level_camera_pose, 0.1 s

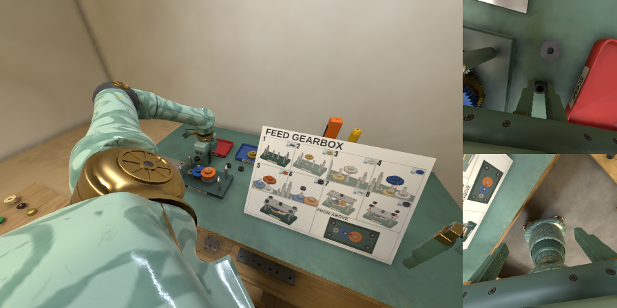R 295 275 41, 0 100 0, 47 0 -88, 110. L -107 506 582, 0 100 0, 37 0 93, 19. Base. Head 62 39. Camera 524, 0 63 78, 100 0 0
R574569260500600500547500412110 L473627396500600500537500593019 B500500500 E500500

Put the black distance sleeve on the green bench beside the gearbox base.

L473628395500600500537500593000
